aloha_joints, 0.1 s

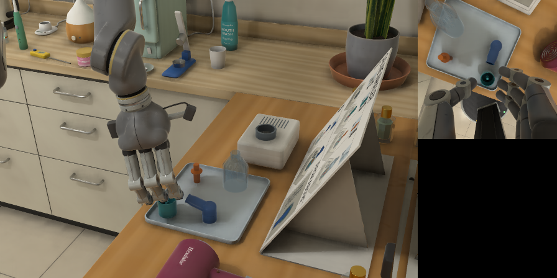R joints -39 74 -58 140 102 64 -14, 409 -143 77, 20 -10 -98, -38 -92 2, 43, tips 0 -35 175, 30 32 177, 0 32 177, -30 32 177. Torso joints 895. Camera 228 -999 690, 26 82 -51, 95 -32 -3
[-0.685, 1.298, -1.017, 2.437, 1.777, 1.125, -0.238, 0.28, 0.000, -0.035, 0.175, 0.030, 0.032, 0.177, 0.000, 0.032, 0.177, -0.030, 0.032, 0.177, 0.895]

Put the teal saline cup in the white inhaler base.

[-0.684, 1.297, -1.018, 2.436, 1.775, 1.125, -0.238, 0.32, 0.000, -0.038, 0.176, 0.030, 0.035, 0.178, 0.000, 0.035, 0.178, -0.030, 0.035, 0.178, 0.895]
